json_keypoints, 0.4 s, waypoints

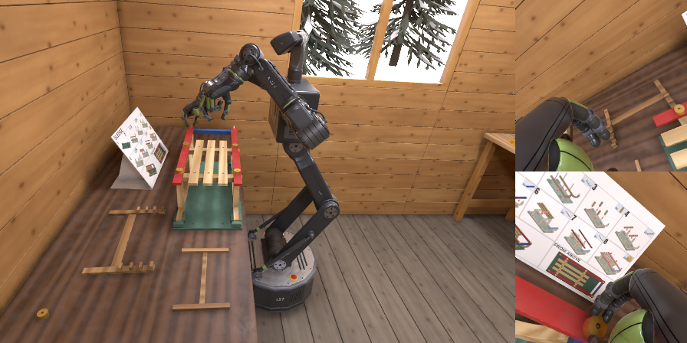R 502 -213 218, 0 0 -100, 99 -12 0, 18, tips 13 30 124, 24 63 125, 6 63 124, -10 42 56, -22 41 51. L 364 402 480, 1 0 -100, -99 -17 -1, 33, tips 16 -23 124, 24 -71 126, 7 -71 125, -10 -40 66, -21 -39 60. Base. Camera 356 1404 831, -13 -87 -48, -99 10 7
{"right": {"points": [502.3, -212.5, 337.7, 483.1, -210.5, 217.8, 520.7, -215.0, 217.7], "thumb": [13.3, 29.9, 123.8], "index": [23.9, 62.6, 125.0], "middle": [5.9, 62.9, 124.4], "ring": [-10.0, 42.4, 56.2], "little": [-21.6, 41.5, 51.2]}, "left": {"points": [362.8, 401.0, 599.9, 337.8, 397.2, 479.7, 389.7, 406.0, 480.2], "thumb": [15.6, -23.2, 124.1], "index": [23.8, -71.0, 125.5], "middle": [6.6, -70.5, 125.1], "ring": [-9.9, -40.4, 65.7], "little": [-21.5, -38.6, 59.7]}, "base": [0.0, 0.0, 0.000]}

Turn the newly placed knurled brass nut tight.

{"right": {"points": [503.1, -213.2, 338.3, 491.3, -211.1, 218.4, 513.6, -215.4, 218.3], "thumb": [18.0, 52.0, 116.3], "index": [21.9, 51.4, 121.4], "middle": [5.8, 54.8, 121.1], "ring": [-10.1, 42.7, 56.0], "little": [-21.0, 41.0, 51.4]}, "left": {"points": [362.5, 400.6, 600.0, 337.5, 396.8, 479.8, 389.5, 405.7, 480.3], "thumb": [16.0, -23.4, 124.9], "index": [23.8, -70.9, 125.5], "middle": [6.2, -71.1, 125.8], "ring": [-9.9, -40.6, 65.0], "little": [-21.0, -39.1, 59.3]}, "base": [0.1, 0.1, 0.000]}
